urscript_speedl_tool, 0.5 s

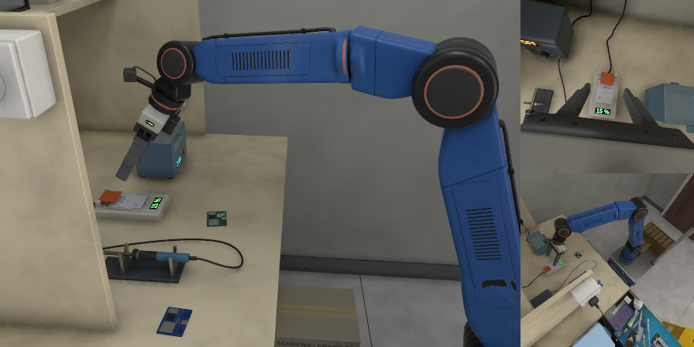R -287 467 892, -52 85 5, 9 0 100, 80. Camera 588, 0 48 88, 100 -1 0

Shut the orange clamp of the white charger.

halt
